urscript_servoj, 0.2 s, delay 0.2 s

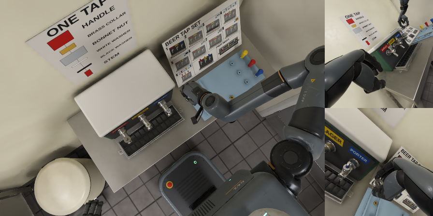R joints 67 83 -115 136 5 -56 112, 440 -212 1019, 0 0 -100, 100 -8 0, 23, tips 16 27 124, 25 66 125, 6 66 124, -14 43 56. L joints -40 41 9 92 -49 58 68, 330 371 976, 37 -39 -84, -61 59 -54, 22, tips 17 -27 123, 25 -66 124, 6 -66 125, -14 -66 121. Torso joints 844. Base. Camera 316 44 2107, 15 -13 -98, -65 -76 0
servoj([1.1745, 1.4552, -2.0147, 2.3674, 0.0791, -0.9706, 1.9632]) # right
rq_move(195) # right
set_thumb([0.016, 0.027, 0.124]) # right
set_index([0.025, 0.066, 0.125]) # right
set_middle([0.006, 0.066, 0.124]) # right
set_ring([-0.014, 0.043, 0.056]) # right
servoj([-0.6906, 0.7096, 0.1582, 1.6105, -0.8525, 1.0166, 1.1955]) # left
rq_move(197) # left
set_thumb([0.017, -0.027, 0.123]) # left
set_index([0.025, -0.066, 0.124]) # left
set_middle([0.006, -0.066, 0.125]) # left
set_ring([-0.014, -0.066, 0.121]) # left
set_torso([0.844])
set_base([0.000, 0.000, 0.0000])

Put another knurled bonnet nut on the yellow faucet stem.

servoj([1.2851, 1.1395, -1.9323, 2.3791, 0.3004, -1.2419, 2.0290]) # right
rq_move(234) # right
set_thumb([0.019, 0.040, 0.121]) # right
set_index([0.024, 0.058, 0.123]) # right
set_middle([0.006, 0.060, 0.122]) # right
set_ring([-0.013, 0.042, 0.057]) # right
servoj([-0.6952, 0.7125, 0.1628, 1.6181, -0.8512, 1.0163, 1.2009]) # left
rq_move(196) # left
set_torso([0.841])
set_base([0.000, 0.000, -0.0004])
